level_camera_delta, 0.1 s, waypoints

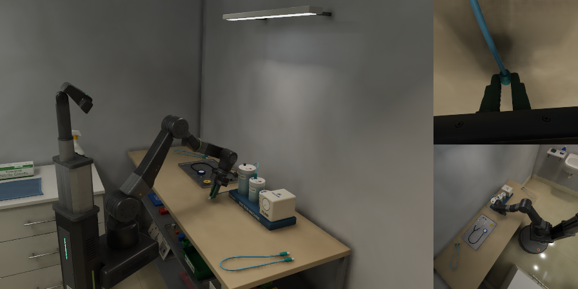R 10 794 1649, -35 91 -21, 52 0 -85, 13. Base. Camera 833, 1 29 96, 100 -4 0

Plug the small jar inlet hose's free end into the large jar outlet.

R541401504535498464487 B500500500
